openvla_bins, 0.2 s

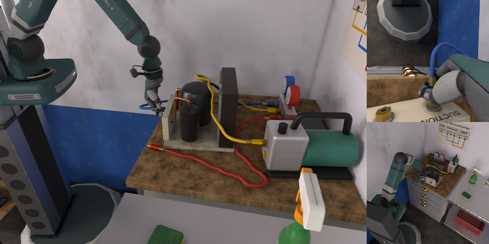R -80 -28 923, 44 90 -2, -41 22 88, 0, tips 18 43 123, 17 52 125, 7 45 62. Base. Camera 735, -2 -85 -53

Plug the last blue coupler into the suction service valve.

124 128 129 128 128 128 0 128 114 134 126 143 134 128 129 128 128 128 128
